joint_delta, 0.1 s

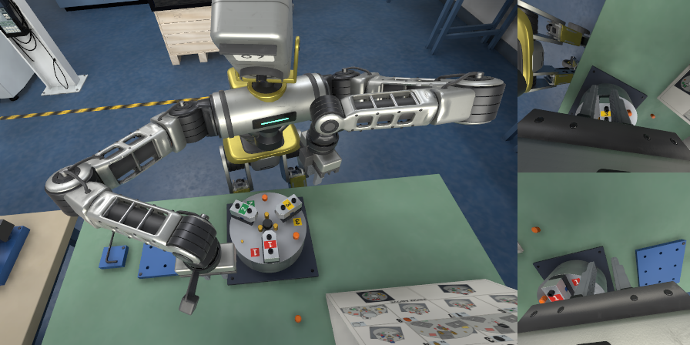R joints 105 52 -94 108 -79 96 65, 417 -223 152, 0 -1 -100, -17 -99 1, 28. L joints 115 31 -85 133 -62 88 20, 244 71 185, 0 0 -100, 99 12 0, 23. Torso joints 327. Base. Camera 603 -133 757, -58 9 -81, 23 97 -6

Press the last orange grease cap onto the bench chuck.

R473411491430480467515500 L499626505532516545420500 B500500500
